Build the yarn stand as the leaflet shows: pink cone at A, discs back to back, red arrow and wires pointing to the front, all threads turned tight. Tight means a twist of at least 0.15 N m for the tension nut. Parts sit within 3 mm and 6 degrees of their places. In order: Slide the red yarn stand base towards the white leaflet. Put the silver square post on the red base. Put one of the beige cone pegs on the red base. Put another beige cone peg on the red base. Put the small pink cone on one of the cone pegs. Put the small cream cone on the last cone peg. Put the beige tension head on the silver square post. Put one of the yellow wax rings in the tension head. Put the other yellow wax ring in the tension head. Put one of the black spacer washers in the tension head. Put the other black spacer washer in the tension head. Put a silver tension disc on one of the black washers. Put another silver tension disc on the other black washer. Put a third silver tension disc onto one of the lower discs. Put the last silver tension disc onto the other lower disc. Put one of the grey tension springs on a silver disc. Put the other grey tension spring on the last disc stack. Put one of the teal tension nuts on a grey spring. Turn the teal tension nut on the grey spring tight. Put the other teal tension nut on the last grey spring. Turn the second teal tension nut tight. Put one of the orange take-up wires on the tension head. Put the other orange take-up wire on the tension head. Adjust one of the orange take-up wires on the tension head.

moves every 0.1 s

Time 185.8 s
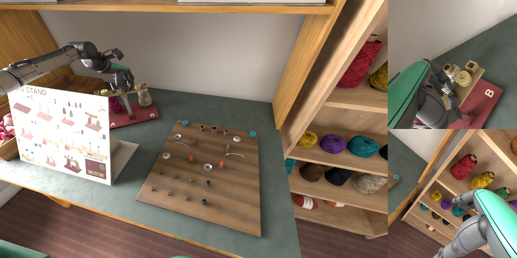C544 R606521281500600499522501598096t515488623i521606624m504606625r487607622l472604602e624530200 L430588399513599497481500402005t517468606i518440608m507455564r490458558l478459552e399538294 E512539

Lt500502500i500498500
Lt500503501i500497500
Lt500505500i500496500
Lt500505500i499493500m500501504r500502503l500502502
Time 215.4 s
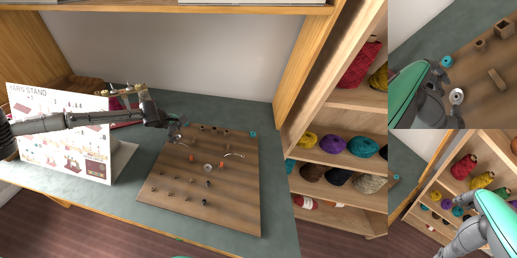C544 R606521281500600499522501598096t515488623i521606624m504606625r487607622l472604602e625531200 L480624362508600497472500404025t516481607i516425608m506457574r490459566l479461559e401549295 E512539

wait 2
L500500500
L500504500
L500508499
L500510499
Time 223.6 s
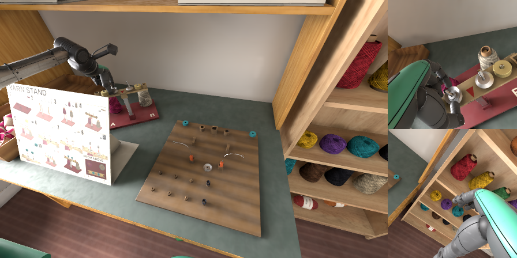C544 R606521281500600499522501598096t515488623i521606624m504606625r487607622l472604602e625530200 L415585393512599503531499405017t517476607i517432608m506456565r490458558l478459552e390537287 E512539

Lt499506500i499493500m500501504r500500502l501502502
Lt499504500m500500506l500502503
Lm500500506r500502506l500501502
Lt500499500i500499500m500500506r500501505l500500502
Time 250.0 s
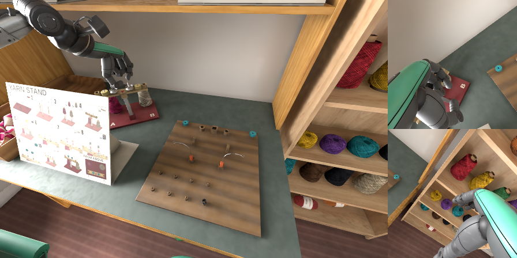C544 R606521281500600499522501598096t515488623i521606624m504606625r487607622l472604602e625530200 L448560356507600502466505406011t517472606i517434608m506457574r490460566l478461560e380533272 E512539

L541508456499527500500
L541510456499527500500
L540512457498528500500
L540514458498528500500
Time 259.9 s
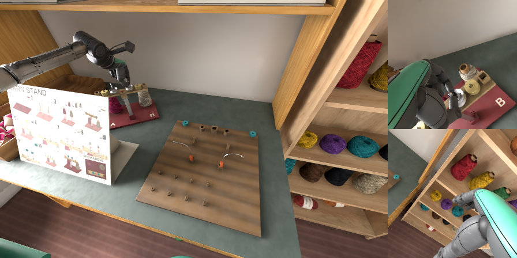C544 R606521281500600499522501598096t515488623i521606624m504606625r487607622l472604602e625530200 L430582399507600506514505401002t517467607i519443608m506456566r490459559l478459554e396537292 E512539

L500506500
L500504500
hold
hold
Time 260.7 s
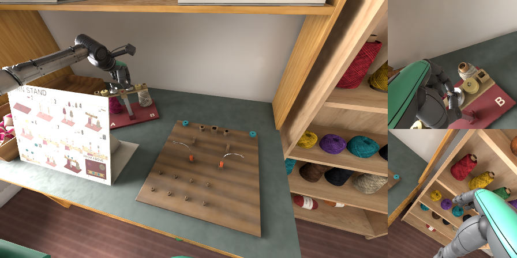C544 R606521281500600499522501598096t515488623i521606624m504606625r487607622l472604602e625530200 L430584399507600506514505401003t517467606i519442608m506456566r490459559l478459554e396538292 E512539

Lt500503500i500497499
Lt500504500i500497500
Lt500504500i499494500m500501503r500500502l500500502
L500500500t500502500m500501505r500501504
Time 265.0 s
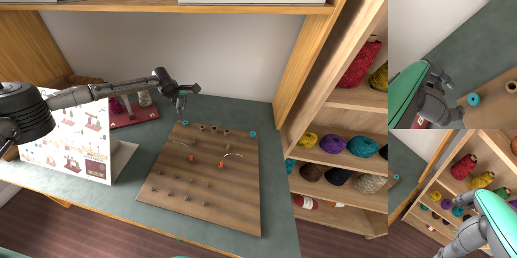C544 R606521281500600499522501598096t515488623i521606624m504606625r487607622l472604602e625530200 L487610383499600500473500404020t515479624i515430625m506457574r490460566l479461559e416545304 E512539

L510536497e511512503
L504523499
L501510500
hold
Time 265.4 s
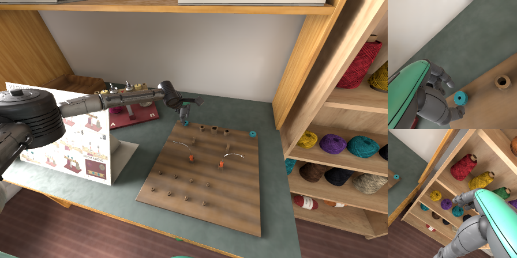C544 R606521281500600499522501598096t515488623i521606624m504606625r487607622l472604602e625530200 L489618383499600500471500404023t515480625i515426625m506457574r490460566l479461560e419549305 E512539

hold
hold
L499504500499500499500
L499509500
L499512499
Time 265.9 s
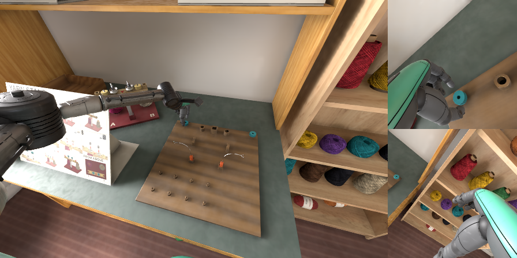C544 R606521281500600499522501598096t515488623i521606624m504606625r487607622l472604602e625530200 L489619383500600500472500404023t515480625i515426625m506457574r490460566l479461560e419549305 E512539

L500511499
hold
L500502500
hold
Lt500493500i500503501
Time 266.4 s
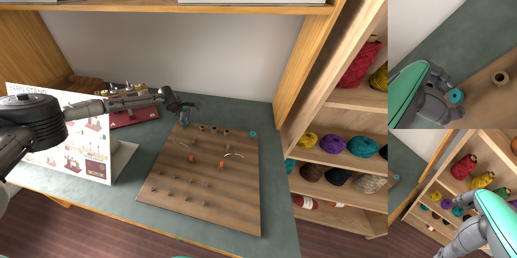C544 R606521281500600499522501598096t515488623i521606624m504606625r487607622l472604602e625530200 L489623383500600499471499404023t515480625i515426625m506457574r490460566l479461560e420551305 E512539

L500500500
Li500504500
Lt500494500i500506500
Lt500495500i500506500
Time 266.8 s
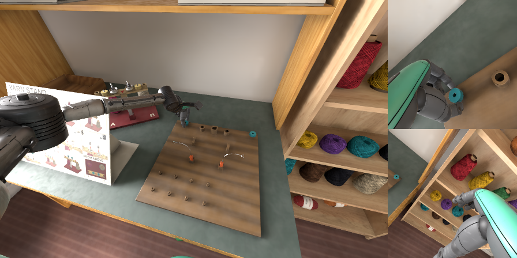C544 R606521281500600499522501598096t515488623i521606624m504606625r487607622l472604602e625530200 L489623383500600499472499404015t515473625i515430626m506457574r490460566l479461560e420551305 E512539

Lt500495500
Lt500496499i500504499r500500499
Lt500492497i501508497m500500498r500500498l500500498
Lt501488496i502512496m500500497r500500497l501500497
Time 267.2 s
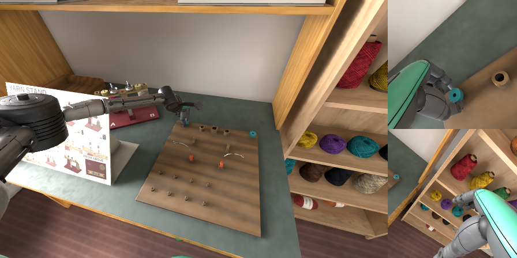C544 R606521281500600499522501598096t515488623i521606624m504606625r487607622l472604602e625530200 L489623383500600499471499404011t515471625i515432626m506457574r490460566l479461559e420551305 E512539

Li501511497m500500497r500500497
Lt501488497m500500497r500500497l501499497
Li501511498m500500497r500500497
Lm500500497r500500497l500500498
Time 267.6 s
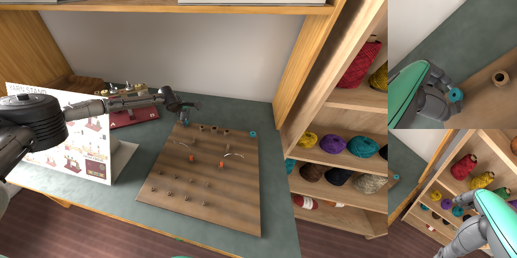C544 R606521281500600499522501598096t515488623i521606624m504606625r487607622l472604602e625530200 L489623383500600499472499404010t516470624i515432625m506457570r490460562l479460556e420551305 E512539

Li502512497m500500497r500500497l500500498
hold
L500499500t500489497m500500497r500499497l500499498
L500495500
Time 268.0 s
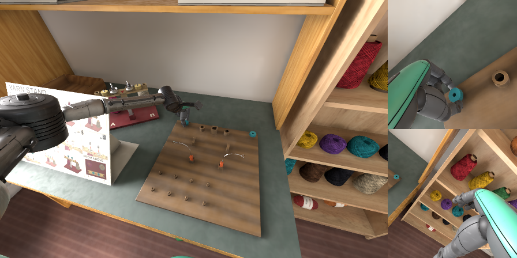C544 R606521281500600499522501598096t515488623i521606624m504606625r487607622l472604602e625530200 L489623383500600499472499404010t516470624i515433625m507456567r490460559l479460553e420551305 E512539

L499490500m500500497l500499498
L495481498m500499498r499499499
L490473496
L479465493500497500500
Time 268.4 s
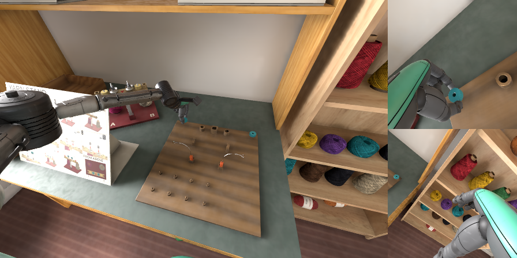C544 R606521281500600499522501598096t515488623i521606624m504606625r487607622l472604602e624530200 L487616382500600500472500404011t515470624i515433625m507456564r490459557l478459552e417548304 E512539

L469462490500495500500m500499499r500499499l500499499e470481488
L460460489500491500500
L456462490499489500500
L454464493499487500500
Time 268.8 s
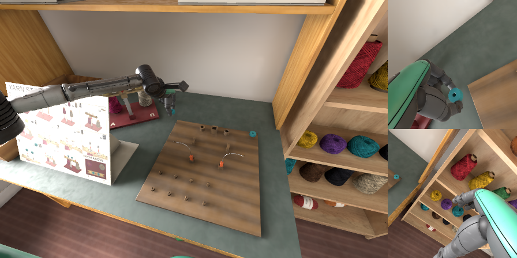C544 R606521281500600499522501598096t515488623i521606624m504606625r487607622l472604602e624530200 L473601378500600500482500402011t515470624i515433625m507455563r490458556l478458551e404541298 E512539

L453467495499486500500
L451468498500485500500
L450468501500484501500
L450469504499484501500e485488485
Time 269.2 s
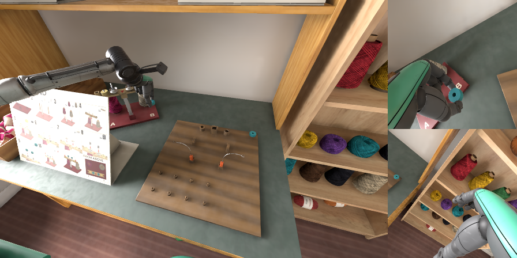C544 R606521281500600499522501598096t515488623i521606624m504606625r487607622l472604602e624530200 L454588378500600501502501400011t515470624i515433625m507455563r490458556l478458551e394538291 E512539

Re500501501 L451470507499484500500
L450471511499485500500
L451473515500487500500
L452474519500489501500
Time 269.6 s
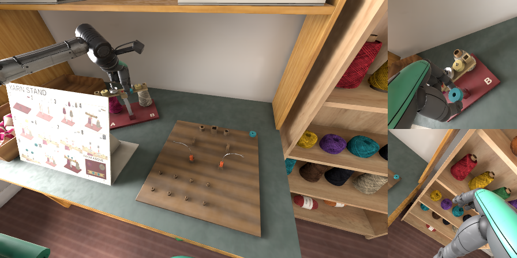C544 R606521281500600499522501598096t515488623i521606624m504606625r487607622l472604602e625530200 L437578381500600500520500402011t515470624i515433625m507455563r490458556l478458551e391534287 E512539

L453477521500491501500
L459483522500494501500e506493506
Re500500500 L468489521e507494507
L480497516
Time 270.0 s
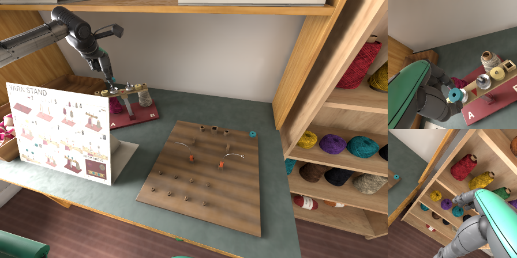C544 R606521281500600500522500598096t515488623i521606624m504606625r487607622l472604602e625531201 L418570391500600499531500405011t515470624i515433625m507455563r490458556l478458551e393532289 E512539

L489503509
L496503503
hold
hold
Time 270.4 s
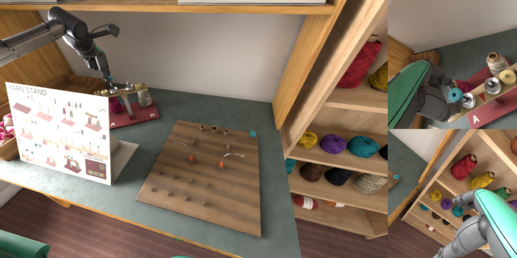C544 R606521281500600499522501598096t515488623i521606624m504606625r487607622l472604602e625530200 L415570393499600500531500405011t515470624i515433625m507455563r490458556l478458551e394532290 E512539

hold
L501500499501499499500
L501501498501499498500
L501502498
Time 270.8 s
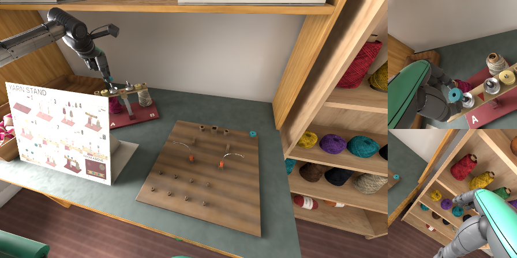C544 R606521281500600499522501598096t515488623i521606624m504606625r487607622l472604602e625530200 L415571393501600501532500405011t515470624i515433625m507455563r490458556l478458551e393532289 E512539

L500504499
L500505500
L500505500
L500504500
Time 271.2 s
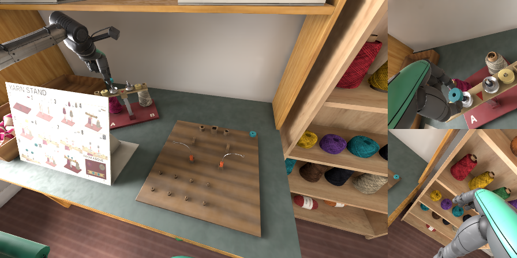C544 R606521281500600499522501598096t515488623i521606624m504606625r487607622l472604602e625530200 L415572393501600501532500405011t515470624i515433625m507455563r490458556l478458551e393533289 E512539

L500503500
L500503499
L500504499
L500505500
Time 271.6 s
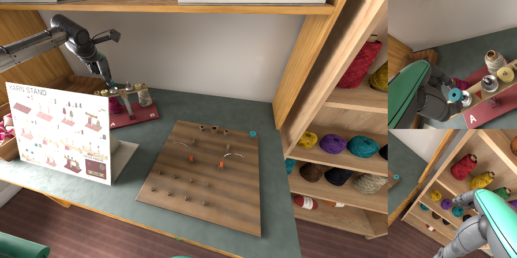C544 R606521281500600499522501598096t515488623i521606624m504606625r487607622l472604602e625530200 L415574393501600501532500405011t515470624i515433625m507455563r490458556l478458551e393534289 E512539

L500505500
L500503500
hold
L500500500t502489497i501511497r500499500
hold
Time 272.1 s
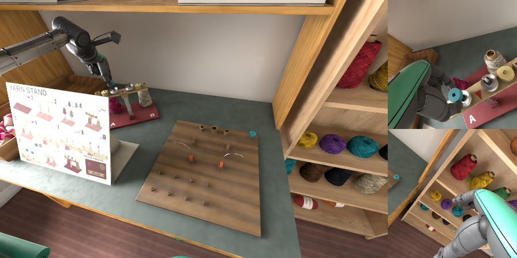C544 R606521281500600499522501598096t515488623i521606624m504606625r487607622l472604602e625530200 L415575393501600501532500405011t515470624i515433625m507455563r490458556l478458551e393534289 E512539

hold
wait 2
L500500500
Lt500493498i501507498m500500501r500500501l500500501
Lt500504500i500496500m500500502r500501502
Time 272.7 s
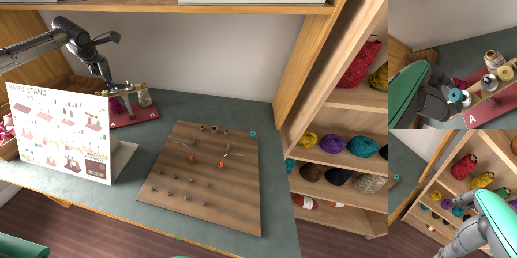C544 R606521281500600499522501598096t515488623i521606624m504606625r487607622l472604602e625530200 L415575393501600501532500405012t516470624i515433625m507455563r490457556l478458551e393534289 E512539

Lt500505500i500495500m500500503l500501502
Lr500501502l501501502
Lm500500502r500500502
Lm500500502r500500502l501500502
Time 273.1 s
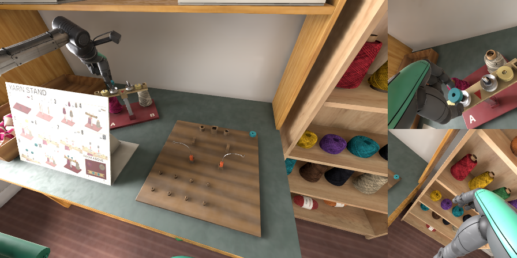C544 R606521281500600499522501598096t515488623i521606624m504606625r487607622l472604602e625530200 L415575393501600501532500405018t515475624i515428625m507455566r490458559l478459553e393534289 E512539

Lt500499500i500501500r500500502
Lt500494499i500506499m500500502
Lt501488498i501512498r500500501
Lt501484497i502516497l500500501
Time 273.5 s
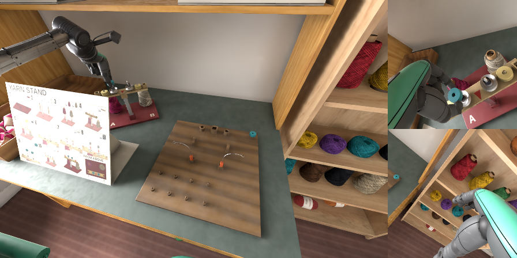C544 R606521281500600499522501598096t515488623i521606624m504606625r487607622l472604602e625530200 L415575393501600501532500405012t516471624i515432625m507455568r490458561l479459555e393534289 E512539

Lt498486497i503514497r500500501
Lt497487497i503514497m500500501
Lt497486497
Lt497486496i503514496
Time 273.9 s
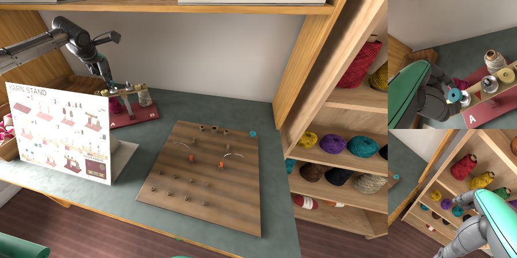C544 R606521281500600499522501598096t515488623i521606624m504606625r487607622l472604602e625530200 L415575393501600501532500405011t512470625i517433625m507455569r490458562l478459555e393534289 E512539

Lt497484497i504515496
Lt498483497i505515496
Lt499483497i504516496
Lt501483497i502516496
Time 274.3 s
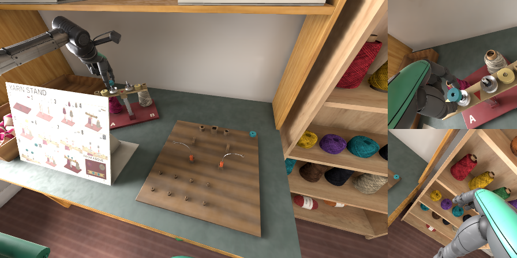C544 R606521281500600499522501598096t515488623i521606624m504606625r487607622l472604602e625530200 L415575393501600501532500405006t505467625i524435625m507455569r490458562l478459555e393534289 E512539

Lt503484498i500516496
Lt497499500i503502500
Lt496502500i504499500
Lt496503500i503497500r500500501
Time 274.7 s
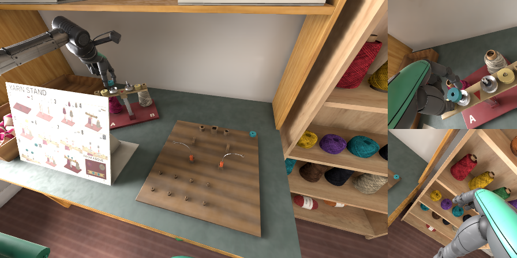C544 R606521281500600499522501598096t515488623i521606624m504606625r487607622l472604602e625530200 L415575393501600501532500405003t500465624i530438625m507455569r490458562l478459555e393534289 E512539

Lt501505500i500495500
Lt507507500i493493500
Lt514508500i487492500
Lt515507500i486495500m500500501
